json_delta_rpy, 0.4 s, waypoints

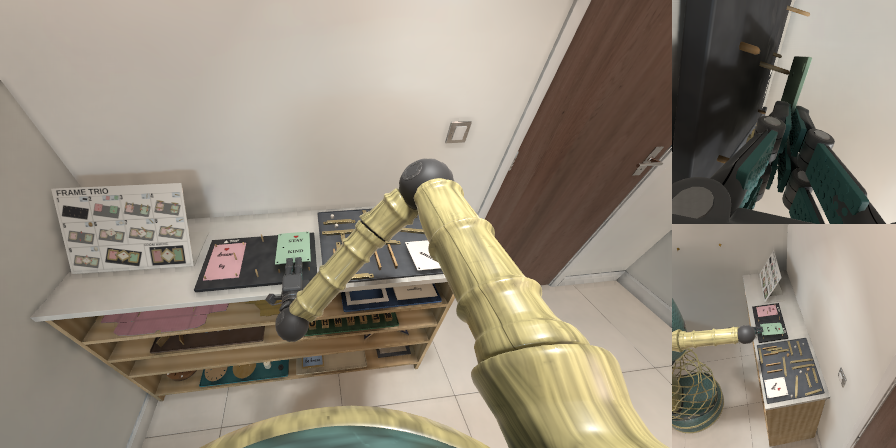R 719 42 70, 99 -4 -10, 10 0 99, 2. Base. Head -9 40. Camera 134 -13 730, 75 -11 -65, -15 -99 0

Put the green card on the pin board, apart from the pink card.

{"arm": {"position": {"x": 0.3, "y": -1.0, "z": -11.5}, "rotation": {"roll": 0.0, "pitch": -0.1, "yaw": 0.0}, "grip": 0.00}, "head": {"pan": 0.1, "tilt": 0.0}}
